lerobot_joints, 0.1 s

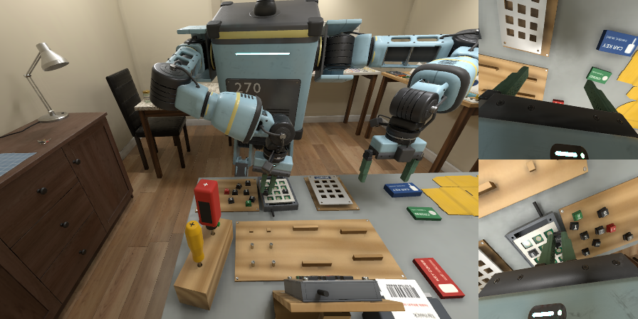R joints 103 -1 -112 96 82 -77 -83, 357 42 55, 4 -14 -99, 4 -99 14, 13. L joints 125 79 -124 128 82 -74 59, 345 370 127, 1 -1 -100, -17 99 -1, 110. Torso joints 476. Base. Camera 901 62 510, -83 -16 -53, -17 98 -3
{"right_j1.pos": 102.5, "right_j2.pos": -1.4, "right_j3.pos": -111.6, "right_j4.pos": 96.0, "right_j5.pos": 81.9, "right_j6.pos": -77.4, "right_j7.pos": -82.9, "right_grip.pos": 12, "left_j1.pos": 124.6, "left_j2.pos": 78.9, "left_j3.pos": -124.3, "left_j4.pos": 127.7, "left_j5.pos": 81.7, "left_j6.pos": -73.9, "left_j7.pos": 58.6, "left_grip.pos": 100, "t1.pos": 475.5, "forward.pos": 0.0, "left.pos": 0.0, "turn_left.pos": 0.0}

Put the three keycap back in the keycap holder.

{"right_j1.pos": 104.3, "right_j2.pos": 7.0, "right_j3.pos": -111.2, "right_j4.pos": 103.1, "right_j5.pos": 81.4, "right_j6.pos": -75.7, "right_j7.pos": -84.5, "right_grip.pos": 9, "left_j1.pos": 124.5, "left_j2.pos": 78.6, "left_j3.pos": -124.3, "left_j4.pos": 127.7, "left_j5.pos": 81.7, "left_j6.pos": -73.8, "left_j7.pos": 58.9, "left_grip.pos": 100, "t1.pos": 475.8, "forward.pos": 0.0, "left.pos": 0.0, "turn_left.pos": 0.0}
